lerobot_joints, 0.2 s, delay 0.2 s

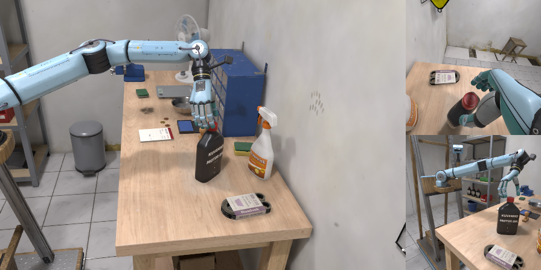R joints -37 74 -86 57 38 81 101, 960 -73 1123, 32 -10 -94, -40 -92 -4, 71, tips 15 3 124, 23 90 126, 4 89 125, -12 90 122, -28 92 108. Torso joints 701. Camera 710 -1073 1649, 19 85 -50, 98 -18 6
{"j1.pos": -36.6, "j2.pos": 74.4, "j3.pos": -86.2, "j4.pos": 56.8, "j5.pos": 38.4, "j6.pos": 80.6, "j7.pos": 101.4, "grip.pos": 74, "thumb_x.pos": 15.4, "thumb_y.pos": 3.2, "thumb_z.pos": 124.4, "index_x.pos": 22.7, "index_y.pos": 89.8, "index_z.pos": 125.6, "middle_x.pos": 3.8, "middle_y.pos": 89.3, "middle_z.pos": 125.3, "ring_x.pos": -12.4, "ring_y.pos": 90.3, "ring_z.pos": 122.2, "little_x.pos": -28.3, "little_y.pos": 91.8, "little_z.pos": 108.3, "t1.pos": 701.0}

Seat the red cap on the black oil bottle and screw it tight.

{"j1.pos": -40.8, "j2.pos": 67.3, "j3.pos": -87.0, "j4.pos": 64.5, "j5.pos": 37.2, "j6.pos": 73.3, "j7.pos": 86.8, "grip.pos": 78, "thumb_x.pos": 15.3, "thumb_y.pos": 1.5, "thumb_z.pos": 124.4, "index_x.pos": 20.7, "index_y.pos": 92.3, "index_z.pos": 125.9, "middle_x.pos": 3.8, "middle_y.pos": 92.7, "middle_z.pos": 124.9, "ring_x.pos": -12.4, "ring_y.pos": 91.5, "ring_z.pos": 122.0, "little_x.pos": -27.4, "little_y.pos": 93.8, "little_z.pos": 107.6, "t1.pos": 701.7}
